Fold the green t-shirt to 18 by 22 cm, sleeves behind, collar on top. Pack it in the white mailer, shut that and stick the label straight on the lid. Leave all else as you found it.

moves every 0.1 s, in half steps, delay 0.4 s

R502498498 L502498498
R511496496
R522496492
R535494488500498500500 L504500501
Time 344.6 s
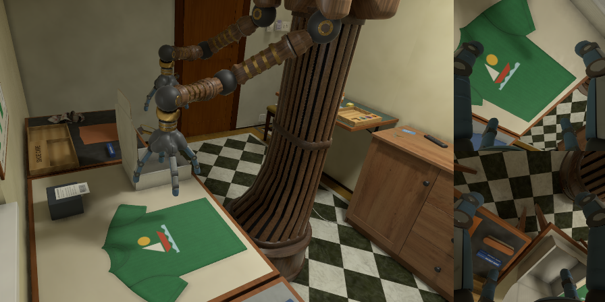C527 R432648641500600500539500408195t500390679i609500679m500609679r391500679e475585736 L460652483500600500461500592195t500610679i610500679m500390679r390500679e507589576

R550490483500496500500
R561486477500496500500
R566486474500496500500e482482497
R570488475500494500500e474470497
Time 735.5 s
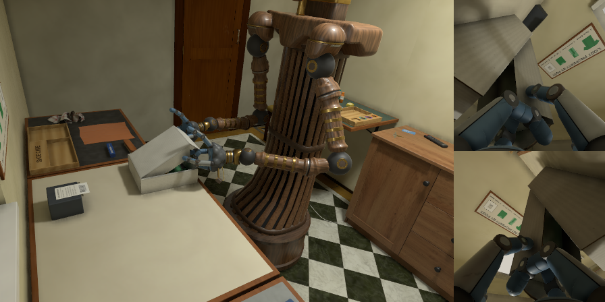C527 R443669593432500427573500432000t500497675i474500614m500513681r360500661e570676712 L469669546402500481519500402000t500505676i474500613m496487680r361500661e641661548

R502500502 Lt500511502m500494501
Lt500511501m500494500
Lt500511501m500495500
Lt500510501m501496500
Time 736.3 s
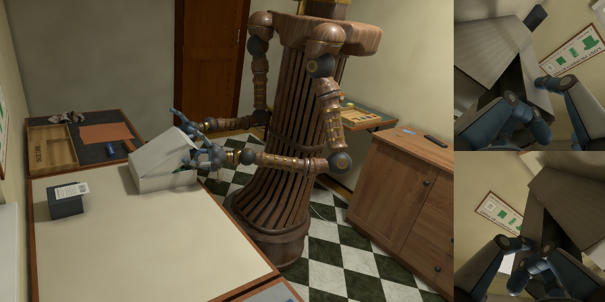C527 R443669593432500427573500432000t500497675i474500614m501513681r360500661e570676712 L469670546402500481519500402033t500529681i474500613m496476680r361500661e641661548

L504498503t500501501
L511498506e506494491
L519498510t500501501e513488484
L526500513t500498499e518482479
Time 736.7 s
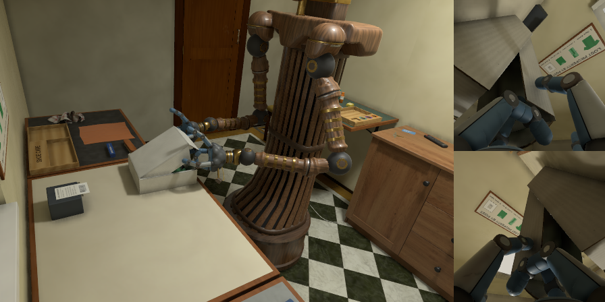C527 R443669593432500427573500432000t500497675i474500614m501513681r360500661e570676712 L469670546402500481519500402033t500526678i474500613m499473679r361500661e641661548

L534500513t500497498e522474472
L540498514e525470466
L542498512500502500500e526462458
L546498505500510498500t500499499e532444441
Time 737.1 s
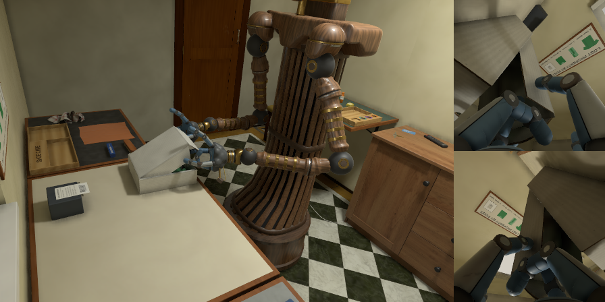C527 R443669593432500427573500432000t500497675i474500614m501513681r360500661e570677712 L472669547402500481519500402035t500527679i474500613m500473679r361500661e644659545

L552498494499518494500e537422426
L553498480500524492500e535404415
L551494467500526492500e529390412
L542488449501522486500e525390421
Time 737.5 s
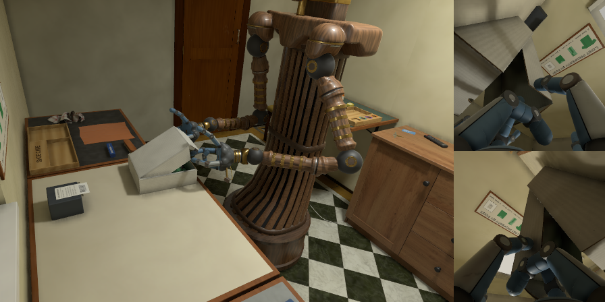C527 R443669593432500427573500432000t500497675i474500614m501513681r360500661e570677712 L481669549402500483517500402032t500524677i474500613m500473679r361500661e651650535

L532480437499518482500e522396437
L526464430498516479500
L521456433498514479500
L507458452497510481500
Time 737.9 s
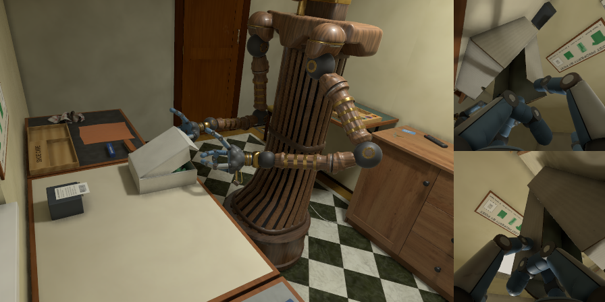C527 R443669593432500427573500432000t500497675i474500614m501513681r360500661e570677712 L492669544400507499501500400031t500524676i474500613m500473679r361500661e658627517

L495466475497504483500
L484470487497502483500
L474468487497502483500
L463462481497502481500
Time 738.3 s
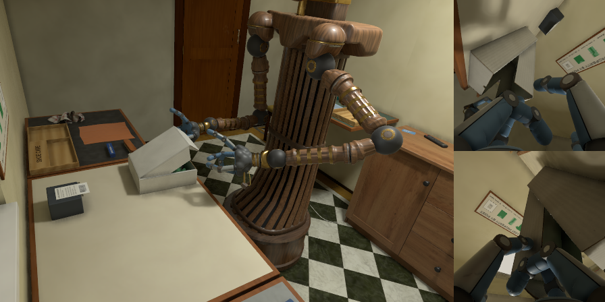C527 R443669593432500427573500432000t500497675i474500614m501513681r360500661e570677712 L498662529403522510490500401031t500524676i474500613m500473679r361500661e659602505

L454460477497502481500
L438458472496502479500
L427454466495500475500
L421456467495500473500
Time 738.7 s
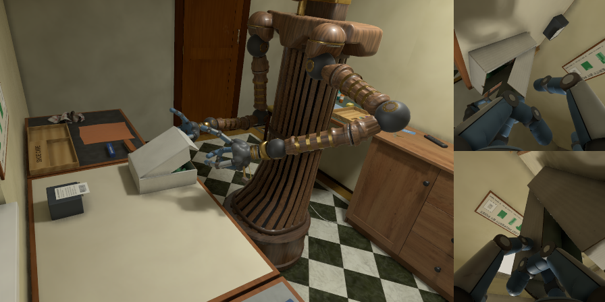C527 R443669593432500427573500432000t500497675i474500614m501513681r360500661e570677712 L493656525407535512487500401031t500524676i474500613m500473679r361500661e641572491

L420460469495502475500
L430472472499500475500
L441484477501496476500
L446492484504492476500
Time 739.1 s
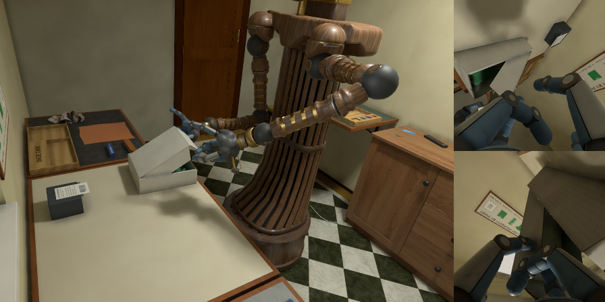C527 R443669593432500427573500432000t500497675i474500614m501513681r360500661e571677712 L479648518415551512486500401031t500524676i474500613m500473679r361500661e613542490

L447498492510488478500
L449504499512488478500
L451506503512486480500
L448508508510486480500
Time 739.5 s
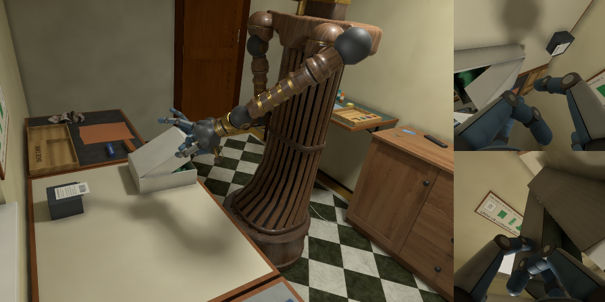C527 R443669593432500427573500432000t500497675i474500614m501513681r360500661e571677712 L464644511425566512487503401031t500524676i474500613m500473679r361500661e591525497

L446512514510486480500
L447512520512486480500e412498544
L449516523512486480500e420512538
L448520525512486478500e424524534
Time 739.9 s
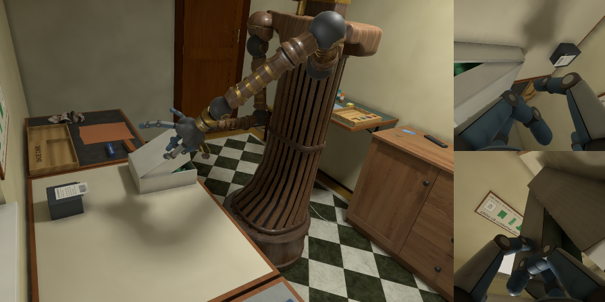C527 R443669593432500427573500432000t500497675i474500614m501513681r360500661e571677712 L453645511436576512498515401031t500524676i474500613m500473679r361500661e572520506

L448522527512488478500e429536529
L450522527512488480500e437546523
L452524529510486480500e439556519
L452526529510486480500e444566516
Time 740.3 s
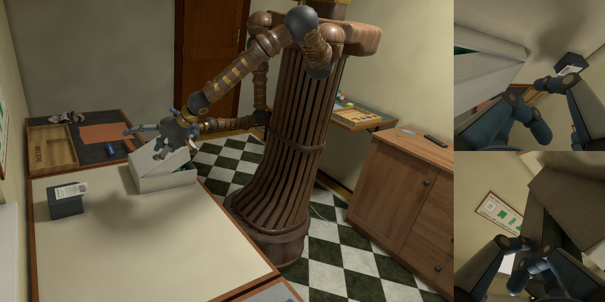C527 R443669593432500427573500432000t500497675i474500614m501513681r360500661e571676712 L441649515447584514511524404031t500524676i474500613m500473679r361500661e555522514

L452528529512486482500e448574515
L454530528512488482500e450582517
L456532528512490482500e450594519
L461536525507492483500e453596524
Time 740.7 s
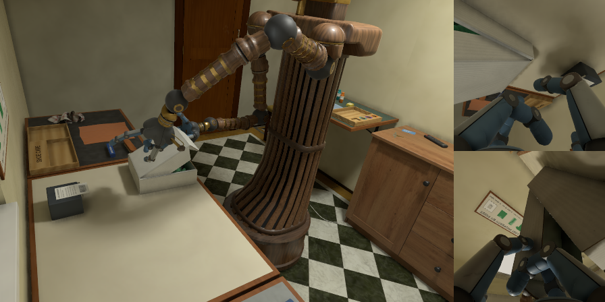C527 R443669593432500427573500432000t500497675i474500614m501513681r360500661e571676712 L430655521460590518525530408031t500524676i474500613m500473679r361500661e542533518

L467540524505496485500e451596531
L471540525503500486500e454594538
L473540523502500488500e457590545
L478538520502500490500e462582550
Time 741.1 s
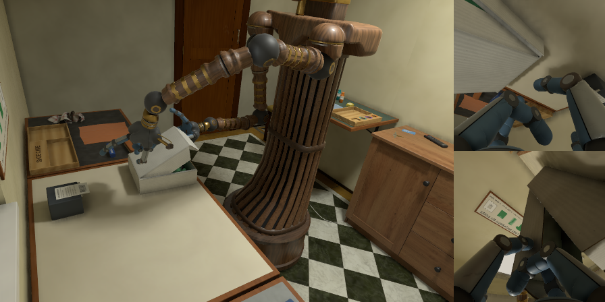C527 R443669593432500427573500432000t500497675i474500614m501513681r360500661e571677712 L421663527472593524538533414031t500524676i474500613m500473679r361500661e532551522

Re494498497 L483532517501500492500e464570550
L488524512501500494500
L494518511501500496500
L498510510
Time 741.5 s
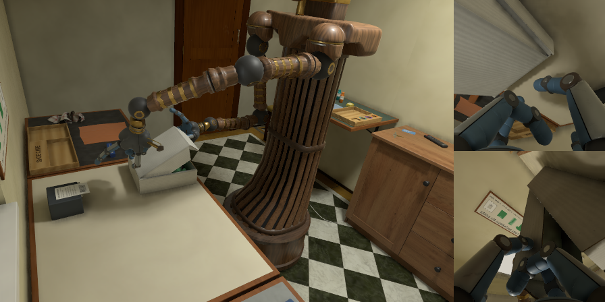C527 R443669593432500427573500432000t500497675i474500614m500513681r360500661e571678712 L414672531482595526542532415031t500524676i474500613m500473679r361500661e523570531

hold
hold
hold
L502498502
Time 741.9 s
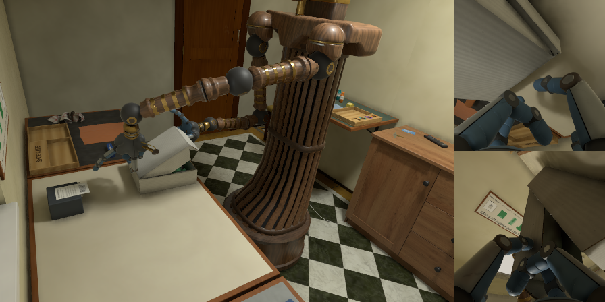C527 R443669593432500427573500432000t500497675i474500614m501513681r360500661e571677712 L412678534486595528544531415031t500524676i474500613m500473679r361500661e518577538

L502500502
L504504503
L504508503
L504508503
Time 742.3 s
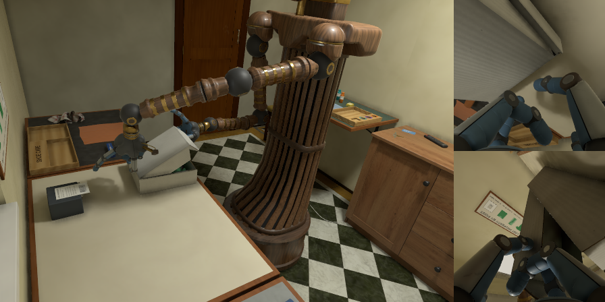C527 R443669593432500427573500432000t500497675i474500614m501513681r360500661e571677712 L411678534486595527543531415031t500524676i474500613m500473679r361500661e518577538

L506508503
L506510503
L506510503
L504508503
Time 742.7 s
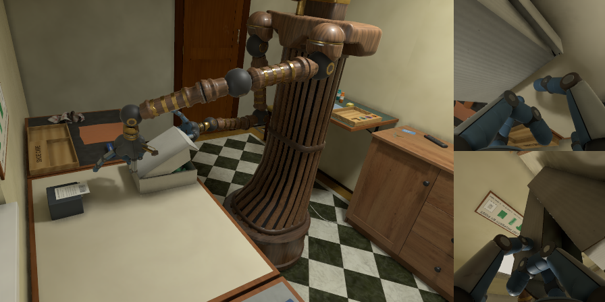C527 R443669593432500427573500432000t500497675i474500614m501513681r360500661e571677712 L411679534486595528543531415031t500524676i474500613m500473679r361500661e518579539

L504508503
L503508505
L504508503
L506508503
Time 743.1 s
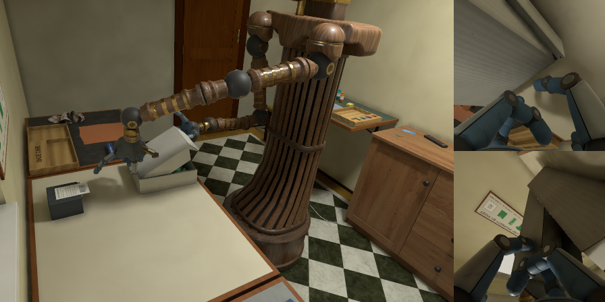C527 R443669593432500427573500432000t500497675i474500614m501513681r360500661e571677712 L412682534486595527543531415031t500524676i474500613m500473679r361500661e518580539

L506510503
L504510503
L504506503500502500500
hold
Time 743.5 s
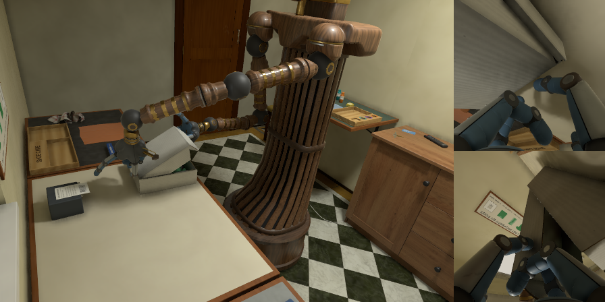C527 R443669593432500427573500432000t500497675i474500614m501513681r360500661e571677712 L412684534486595527543531415031t500524676i474500613m500473679r361500661e518582540

L504498503
hold
hold
hold
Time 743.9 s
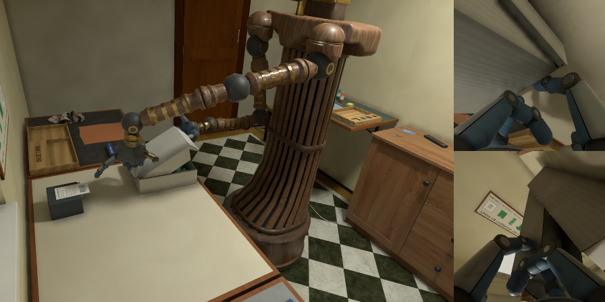C527 R443669593432500427573500432000t500497675i474500614m501513681r360500661e571677712 L412687535486595528543531415031t500524676i474500613m500473679r361500661e517584542

hold
L506496503
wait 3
Rt500489506m500506501
Rt500490503
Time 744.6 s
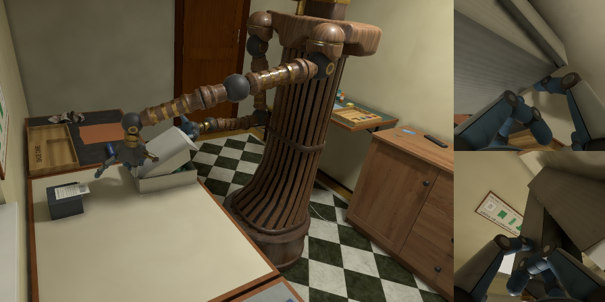C527 R443669593432500427573500432000t500497675i474500614m501513681r360500661e571677712 L412686535486595528543531415031t500524676i474500613m500473679r361500661e517584541

Rt500490503
Rt500489502m500506500 L504496501
Rt500490502m500506500
Rt500489501m500506500
Rt500489501m500506500
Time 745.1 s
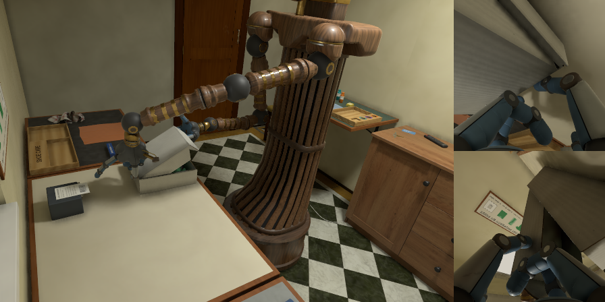C527 R443669593432500427573500432009t500489678i474500614m501517681r360500661e571677712 L412686535486595528543531415031t500524676i474500613m500473679r361500661e517584541

Rt500493500m500506500
Rt500499498m499506500
Rt500503497m499503499
Rt500504497m500500498
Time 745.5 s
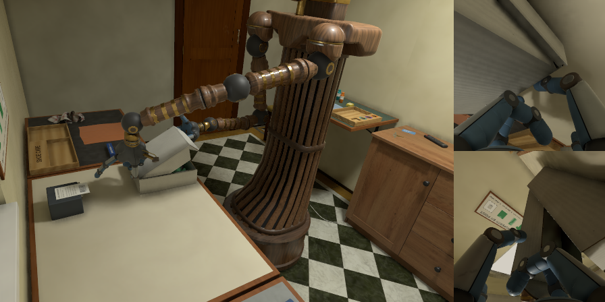C527 R443669593432500427573500432027t500477680i474500614m501524681r360500661e571677712 L412686535486595528543531415031t500524676i474500613m500473679r361500661e517584541

hold
Rt500500501m500499499
R509498504t500499501
R519498508
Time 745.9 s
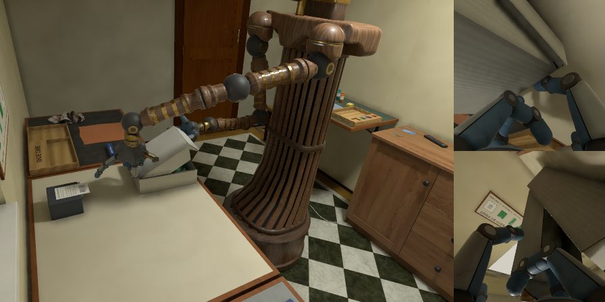C527 R443669593432500427573500432034t500474678i474500614m500529680r360500661e571677712 L412686535486595528543531415031t500524676i474500613m500473679r361500661e517584541

R526498513
R530498516t500501499
R531500520
R532500524
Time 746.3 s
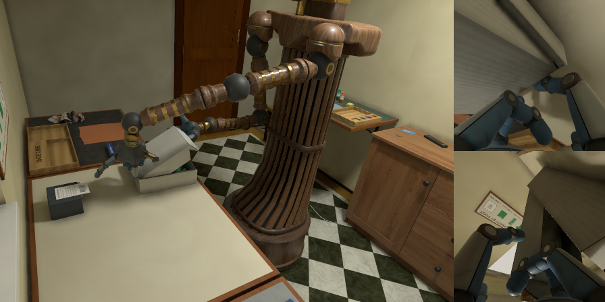C527 R444669594432500427573500432033t500475678i474500614m500527679r360500661e573676713 L412686535486595528543531415031t500524676i474500613m500473679r361500661e517584541

R529498528502494498500
R522498533505488497500
R514496543507484495500e485492556
R510496553507480495500e481492559
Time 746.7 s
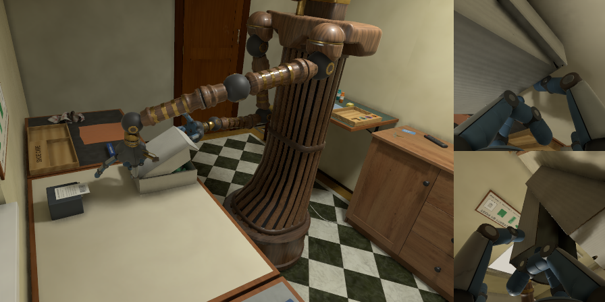C527 R451670598432500427573500432032t500476677i474500614m500527679r360500661e578674718 L412686535486595528543531415031t500524676i474500613m500473679r361500661e517584541

R503494547509478496500e472494552
R500492535511480496500
R498490520512484502500
R498488510515486509500
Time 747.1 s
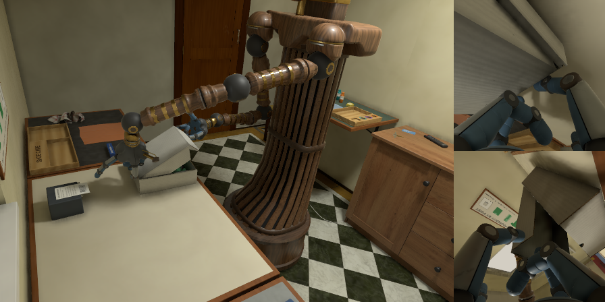C527 R455669606439505421579500439031t500476677i474500614m500527679r360500661e577672731 L412686535486595528543531415031t500524676i474500613m500473679r361500661e517584541

R497482506516488511500
R497476506518490512500
R497474506518490512500
R497470504516488511500
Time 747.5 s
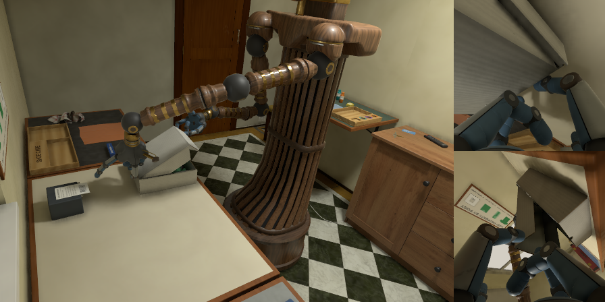C527 R455668612451513414587505451031t500476677i474500614m500527679r360500661e572672736 L412686535486595528543531415031t500524676i474500613m500473679r361500661e517584541

R497468504516488511500
R500466502518490512500
R500466500518490512500
R498468502516488511500
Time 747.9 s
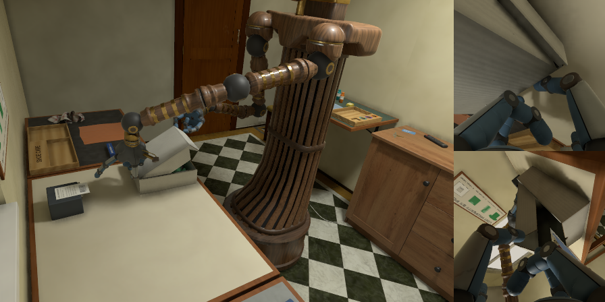C527 R455663613457520412590519460031t500476677i474500614m500527679r360500661e567673734 L412686535486595528543531415031t500524676i474500613m500473679r361500661e517584541

R498470502516488511500
R502470498518488512500
R505474495519492510500
R505476493520498510500
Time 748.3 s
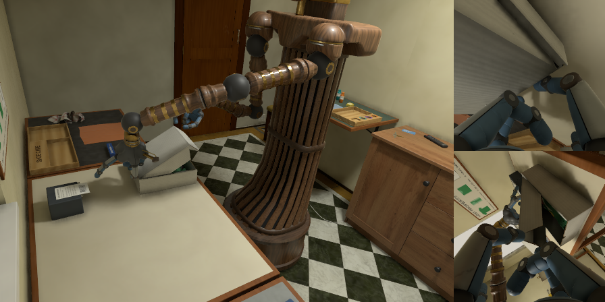C527 R454657613462528412590531471031t500476677i474500614m500527679r360500661e561675728 L412686535486595528543531415031t500524676i474500613m500473679r361500661e517584541

R509476487523500508500
R514474482523500508500
R517474477523502508500
R520474471523502508500
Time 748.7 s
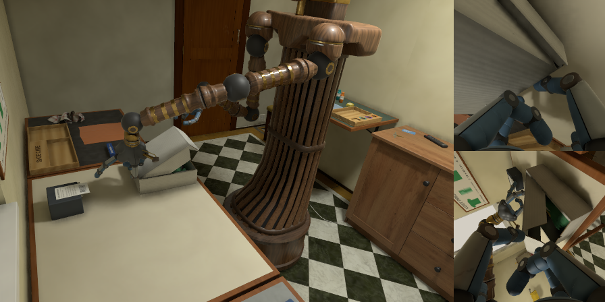C527 R454651613465537414589542482031t500476677i474500614m500527679r360500661e555677721 L412686535486595528543531415031t500524676i474500613m500473679r361500661e517584541

R522476468521502508500
R523478464521500508500
R524480462523500508500
R524482460523500506500
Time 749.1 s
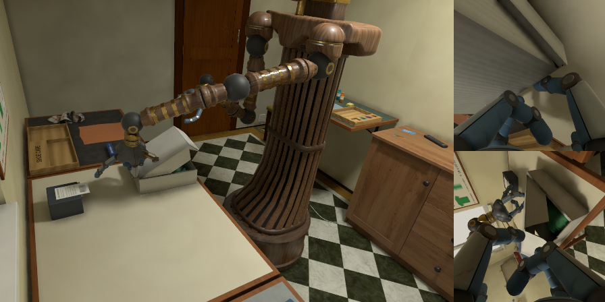C527 R457646609462549422586550490031t500476677i474500614m500527679r360500661e548679710 L412686535486595528543531415031t500524676i474500613m500473679r361500661e517584541

R526484458523500506500
R524488458523500508500
R522492457523500508500
R521496455521496506500
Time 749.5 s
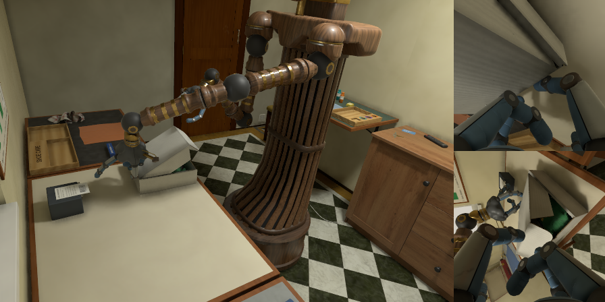C527 R461643601458559431582557498031t500476677i474500614m500527679r360500661e542678695 L412686535486595528543531415031t500524676i474500613m500473679r361500661e517584541

R518502448522492504500
R516508446520490504500
R514512446518490503500
R512514447518490503500
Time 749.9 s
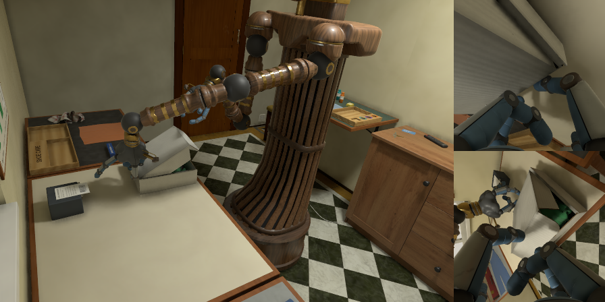C527 R466641592455567441579561509031t500476677i474500614m500527679r360500661e539676680 L412686535486595528543531415031t500524676i474500613m500473679r361500661e517584541

R511514451516492503500
R509514455512494502500
R507514461510494502500
R506512469508494501500
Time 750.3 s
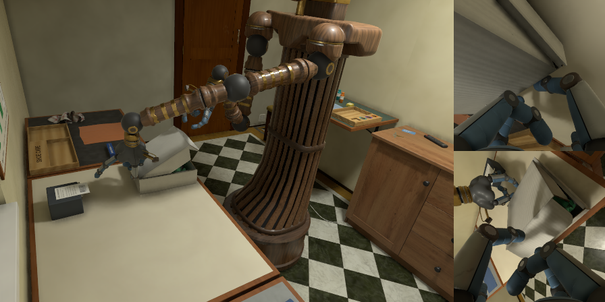C527 R469644580456574449576561524031t500476677i474500614m500527679r360500661e536672668 L412686534486595528543531415031t500524676i474500613m500473679r361500661e517584541

R504508476506494503500
R503506484504496503500
R503502493
R502500498500500500500
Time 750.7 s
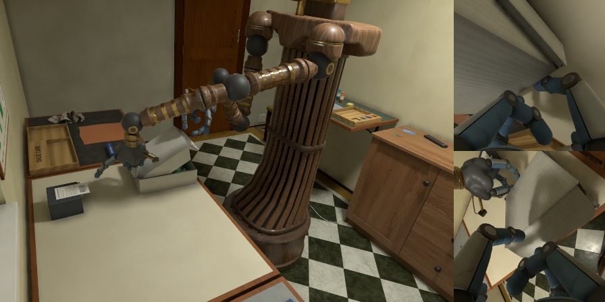C527 R471647570458578454574559533031t500476677i474500614m500527679r360500661e535670661 L412686534486595528543531415031t500524676i474500613m500473679r361500661e517584541

hold
hold
hold
R500502502
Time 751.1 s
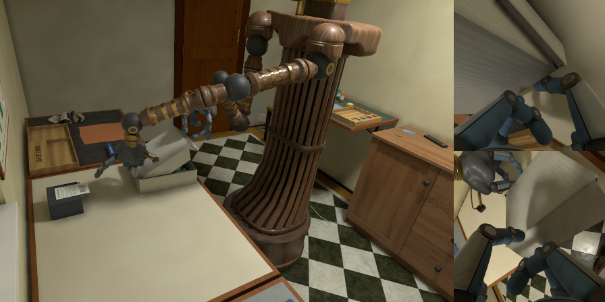C527 R471649567458579456572559536031t500476677i474500614m500527679r360500661e535669660 L412686534486595528543531415031t500524676i474500613m500473679r361500661e517584541

R498506502
R496506501
R494508501
R494510499
R492510499
